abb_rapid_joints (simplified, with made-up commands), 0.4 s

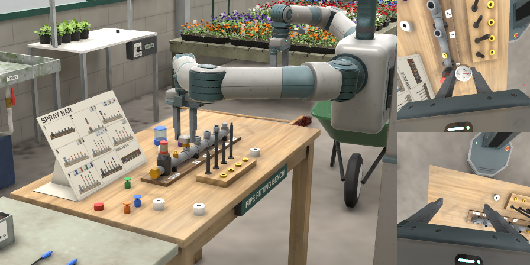R joints 106 59 -87 130 -72 97 -107, 440 -281 269, 0 0 -100, 0 100 0, 128. L joints 95 49 -95 106 93 -88 144, 587 273 154, -1 0 -100, -100 6 1, 48. Torso joints 689. Base. Camera -354 2110 842, 41 -86 -31, -90 -44 0
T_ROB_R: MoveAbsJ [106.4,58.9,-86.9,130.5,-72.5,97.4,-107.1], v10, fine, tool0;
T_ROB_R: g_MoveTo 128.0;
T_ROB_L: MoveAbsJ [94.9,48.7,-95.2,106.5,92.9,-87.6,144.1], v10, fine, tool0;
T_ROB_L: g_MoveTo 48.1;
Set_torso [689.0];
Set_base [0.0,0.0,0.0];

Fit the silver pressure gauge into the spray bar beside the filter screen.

T_ROB_R: MoveAbsJ [106.4,59.0,-86.8,130.6,-72.4,97.4,-107.0], v10, fine, tool0;
T_ROB_L: MoveAbsJ [92.6,37.8,-96.4,93.0,91.8,-84.7,152.0], v300, fine, tool0;
T_ROB_L: g_MoveTo 38.4;
Set_base [-0.2,0.2,0.0];
